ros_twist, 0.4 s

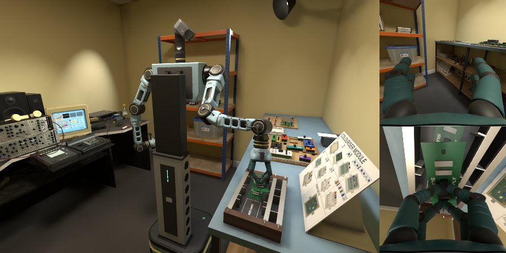R -297 -544 957, -24 -6 -97, 23 -97 0, 7, tips 18 -9 130, 19 14 131, -19 5 130, -19 -4 130. L 204 261 848, 83 -54 10, -55 -83 4, 112, tips 19 66 131, 19 -66 131, -19 -66 131, -19 66 131. Base. Camera -1056 -601 1401, 86 43 -28, 44 -90 -2

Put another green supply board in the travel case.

right_twist: {linear: {x: -0.173, y: 0.035, z: -0.050}, angular: {x: 0.00, y: -0.01, z: -0.51}}
right_gripper: {position: 0.000}
right_thumb: {thumb_x: 0.000, thumb_y: 0.000, thumb_z: 0.000}
right_index: {index_x: 0.000, index_y: 0.000, index_z: 0.000}
right_middle: {middle_x: 0.000, middle_y: 0.000, middle_z: 0.000}
right_ring: {ring_x: 0.000, ring_y: 0.000, ring_z: 0.000}
left_twist: {linear: {x: -0.001, y: 0.000, z: 0.000}, angular: {x: 0.00, y: 0.00, z: 0.00}}
left_gripper: {position: 0.112}
left_thumb: {thumb_x: 0.000, thumb_y: 0.000, thumb_z: 0.000}
left_index: {index_x: 0.000, index_y: 0.000, index_z: 0.000}
left_middle: {middle_x: 0.000, middle_y: 0.000, middle_z: 0.000}
left_ring: {ring_x: 0.000, ring_y: 0.000, ring_z: 0.000}
cmd_vel: {linear: {x: 0.000, y: 0.000}, angular: {z: 0.000}}
